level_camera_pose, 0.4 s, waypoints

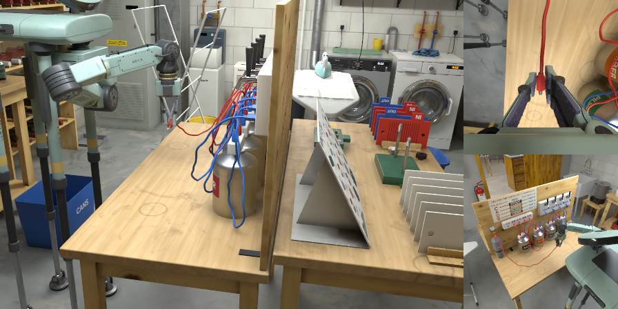R -206 471 1545, 3 100 2, 100 -3 5, 15. Base. Camera 1458, 1 36 93, 100 -3 0
R448618636503600502600497505015 B500500500

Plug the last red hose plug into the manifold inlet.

R460593669510597520590482540000
